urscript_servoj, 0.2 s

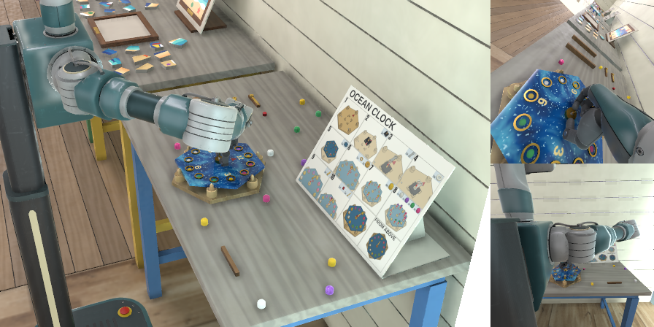R joints 95 56 -121 117 102 -33 -38, 412 -92 45, 1 -2 -100, 10 100 -1, 10, tips 17 29 107, 18 63 108, 7 45 63, -10 42 56, -22 41 51. Torso joints 734. Base. Camera -107 -1538 1049, 32 77 -55, 93 -38 0
servoj([1.6504, 0.9832, -2.1046, 2.0462, 1.7789, -0.5744, -0.6568])
rq_move(228)
set_thumb([0.017, 0.029, 0.107])
set_index([0.018, 0.063, 0.108])
set_middle([0.007, 0.045, 0.063])
set_ring([-0.010, 0.042, 0.056])
set_little([-0.022, 0.041, 0.051])
set_torso([0.734])
set_base([0.000, 0.000, 0.0000])

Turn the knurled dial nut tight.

servoj([1.7239, 1.0004, -2.2194, 2.1361, 1.3901, -0.4515, -0.1020])
rq_move(255)
set_thumb([0.018, 0.037, 0.103])
set_index([0.019, 0.054, 0.103])
set_ring([-0.010, 0.042, 0.057])
set_little([-0.021, 0.041, 0.051])
